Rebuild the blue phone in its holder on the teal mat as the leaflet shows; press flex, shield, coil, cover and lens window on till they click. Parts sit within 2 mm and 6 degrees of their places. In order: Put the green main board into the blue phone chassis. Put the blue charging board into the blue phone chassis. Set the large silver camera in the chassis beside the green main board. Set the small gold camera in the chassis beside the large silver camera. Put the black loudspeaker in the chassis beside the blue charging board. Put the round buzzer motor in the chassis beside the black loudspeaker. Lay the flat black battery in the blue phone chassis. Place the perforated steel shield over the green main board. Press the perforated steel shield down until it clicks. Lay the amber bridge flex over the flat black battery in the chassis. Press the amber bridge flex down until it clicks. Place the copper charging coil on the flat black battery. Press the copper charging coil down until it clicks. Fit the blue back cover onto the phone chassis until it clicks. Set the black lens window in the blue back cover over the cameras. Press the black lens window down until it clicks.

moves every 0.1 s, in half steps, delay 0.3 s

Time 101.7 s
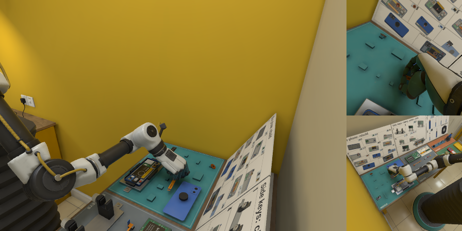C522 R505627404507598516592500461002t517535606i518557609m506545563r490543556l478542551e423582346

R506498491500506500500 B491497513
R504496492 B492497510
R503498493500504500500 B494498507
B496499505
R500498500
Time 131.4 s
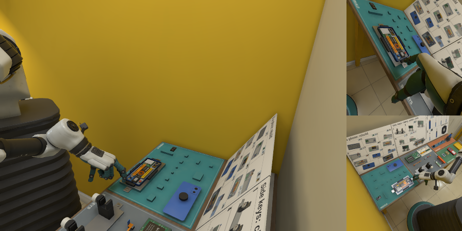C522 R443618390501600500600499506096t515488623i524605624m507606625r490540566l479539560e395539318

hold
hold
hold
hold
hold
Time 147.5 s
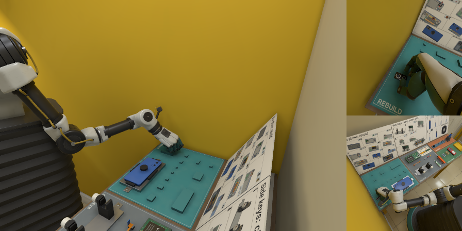C522 R502628457515594532591500458012t517528606i517566608m506543574r490540566l479539560e402589413

R497502499
hold
Rt500505500i501495500
hold
Ri501495500
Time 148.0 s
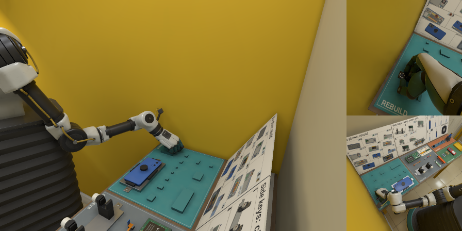C522 R502631459515593532590500457012t517528606i517566608m506543574r490540566l479539560e402589414

Rt500498499i500499499
Rt500501499i500497498m500500498r500500498l500500499
Rt500502499i500496498m500500497r500500497l501500497
R498494501t500503499m500500497r500500497
R498490501t501504499m500500497r500500497l501501497
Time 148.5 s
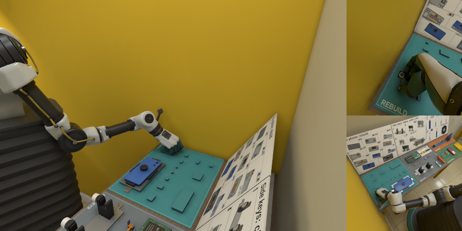C522 R502631459515593532590500457008t518530606i518562608m506543574r490540566l479539560e402589414

R498484501t500503498i501496498m500500497r500500497
R498476501m500500497r500500497l500500498
R498476501t500502499i501497499m500500497r500501498l500500498
Ri500497499l500501499
hold
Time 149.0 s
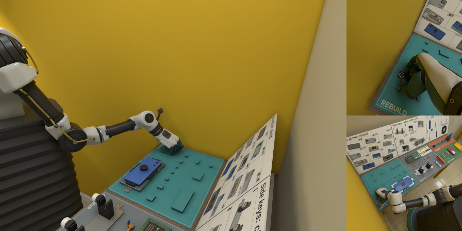C522 R502629459515593532590500457007t518531607i518562608m507543569r490540561l479540555e402589414

Rm500500501
hold
R495494496
R486486476
R473478453
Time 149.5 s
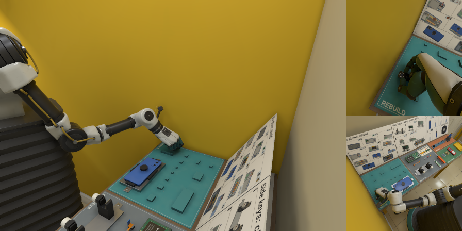C522 R502627459515593532590500457007t518531607i518562608m507543568r490541560l479541554e402589414

R460476426502502499500
R451478410503502501500
R446482399
R446484399501502502500
R448490402
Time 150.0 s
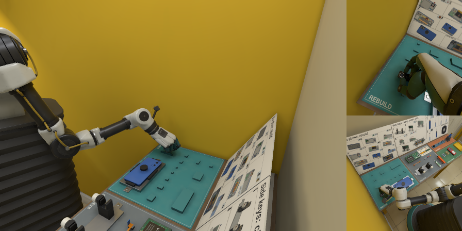C522 R496623446516593533590500456007t518531607i518562608m507543568r490541560l479541554e396593402

R453496413501502502500i501496498m500501499
R462502434501502502500t500504498i501495498m500501498r500501499l500500499
R474506455
R487504477t499503498i500496499
R494502492t499502499m500500501l500500501
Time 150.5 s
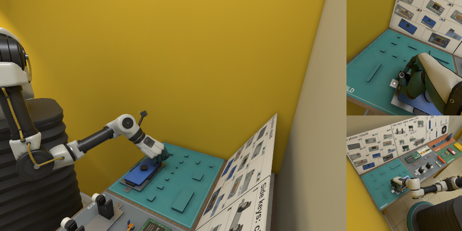C522 R484622424515593534589502455008t518531607i518562608m506544567r490541560l479541554e388592375

Rr500500501
hold
hold
hold
hold
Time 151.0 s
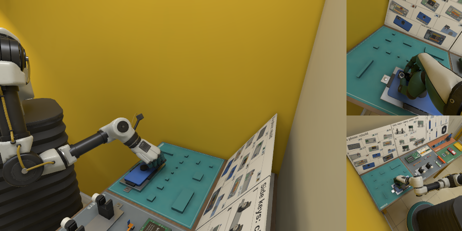C522 R483623421515593534589502454008t517530607i518562609m506544567r490542560l478541554e387591371

R501498502
hold
hold
R499498503
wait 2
R499498503500504500500
R499500503500508500500
R499500503500508500500
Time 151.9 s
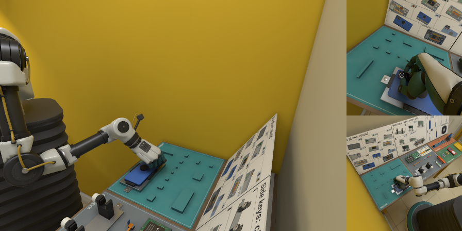C522 R483623421515593534589502454008t517530607i518562609m506544567r490542560l478541554e387591371

R499500503
hold
R498500501
hold
hold
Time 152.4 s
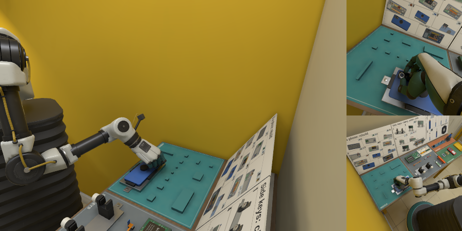C522 R483624421517593533587502451008t517530607i518562609m506544567r490542560l478541554e387592373

hold
Ri500497499
Rt500501500i500499500
Rt500499500i500501500
Rt500496501i500503500
Rt500497500
Rt500499499m500499503r500500502l500500502
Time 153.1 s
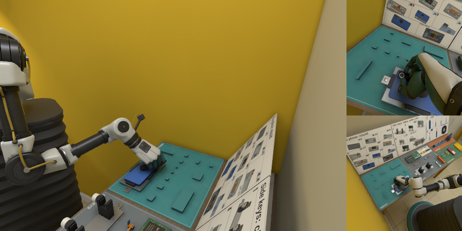C522 R483624421517593533587502451008t517530607i518562609m506544567r490542560l478541554e387592373

Ri500501499m500499505r500498503
R501494502m500500505r500499504
R500488500t500505500i500495499m500500504r500499504l501498504
R496480493
R489478488
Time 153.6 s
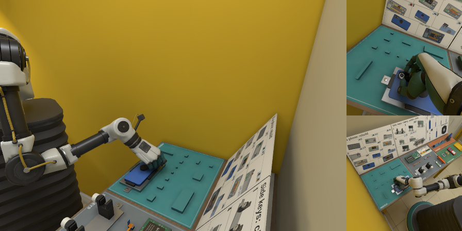C522 R483624421517593533587502451011t517528606i518565608m506544572r490540563l478541556e387592373

Rt500502500
R495492496t500499499i500498499
Rt501501498i501496498m500500497r500500497l500500498
Rt500499500i500499500m499500500r499500500l500501500
Rt500502500i500498500m500500499r500500499l500501499
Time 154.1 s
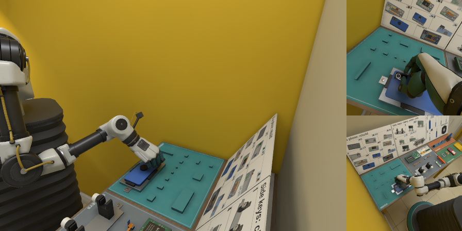C522 R482621419517593533587502451004t517533606i518560607m507543574r490540566l479539560e387591370

R501498504492500503500t500501501i500502501m500500502r500500502l500500501
R502500506478500510500i500502501
R502502511465500516500
R503504512459500521500
R502508513463500520500
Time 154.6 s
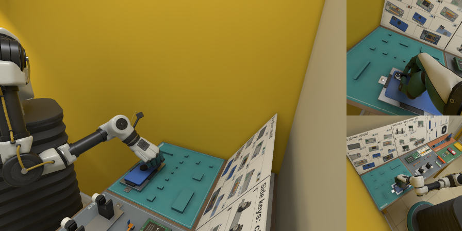C522 R482621419514595528587501451002t517534606i519560607m506543574r490540566l479539559e388592373

R502510511470500516500
R500512507480500509500
R499512503
R497510499
R497512499
